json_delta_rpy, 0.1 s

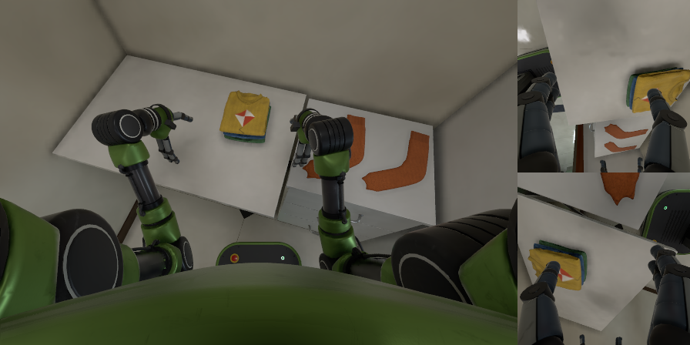R 466 -120 967, 19 12 -97, -97 -9 -20, 126, tips 0 -73 146, 12 72 147, -12 72 147. L 477 249 968, 16 -16 -97, 93 -30 21, 126, tips 0 73 146, 12 -73 147, -12 -72 147. Base. Camera 91 0 1572, 40 0 -91, 0 -100 0

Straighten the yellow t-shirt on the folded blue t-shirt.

{"right": {"position": {"x": -1.0, "y": -1.6, "z": -0.5}}, "left": {"position": {"x": -2.3, "y": 1.3, "z": 0.3}, "rotation": {"roll": -0.1, "pitch": -0.3, "yaw": 0.5}}}
